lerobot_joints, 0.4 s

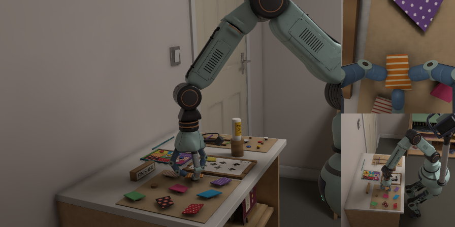R joints -27 27 106 -7 38 -35, 408 216 817, 0 0 -100, 39 92 0, 30, tips 0 -24 132, 20 11 132, -19 11 132. Torso joints 194. Base. Camera 51 1199 1253, 38 -90 -22, -93 -37 -7
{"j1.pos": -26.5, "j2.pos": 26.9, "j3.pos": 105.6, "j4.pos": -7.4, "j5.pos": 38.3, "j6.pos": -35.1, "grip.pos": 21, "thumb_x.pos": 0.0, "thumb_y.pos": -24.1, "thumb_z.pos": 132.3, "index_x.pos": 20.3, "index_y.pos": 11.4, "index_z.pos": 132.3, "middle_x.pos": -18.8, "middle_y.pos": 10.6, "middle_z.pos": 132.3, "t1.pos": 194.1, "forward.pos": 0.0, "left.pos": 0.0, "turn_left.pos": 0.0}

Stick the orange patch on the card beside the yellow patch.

{"j1.pos": -25.4, "j2.pos": 21.6, "j3.pos": 106.1, "j4.pos": -6.6, "j5.pos": 42.9, "j6.pos": -16.1, "grip.pos": 11, "thumb_x.pos": 0.0, "thumb_y.pos": -21.9, "thumb_z.pos": 131.3, "index_x.pos": 18.0, "index_y.pos": 9.8, "index_z.pos": 131.1, "middle_x.pos": -16.7, "middle_y.pos": 9.2, "middle_z.pos": 130.9, "t1.pos": 194.1, "forward.pos": 0.0, "left.pos": 0.1, "turn_left.pos": 0.0}
